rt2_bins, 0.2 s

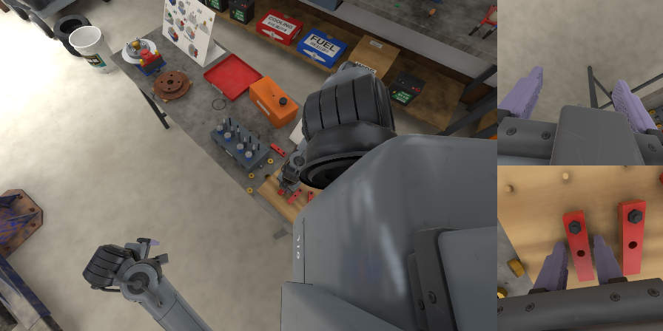R 16 -363 29, -1 0 -100, -77 64 1, 36. L 463 -8 302, 0 0 -100, 0 -100 0, 94. Base. Head -85 68. Camera 165 -57 1021, 3 -37 -93, -100 -9 0

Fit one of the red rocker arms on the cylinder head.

0 128 128 128 128 128 128 250 128 128 128 128 128 128 0 128 128 128 128 128
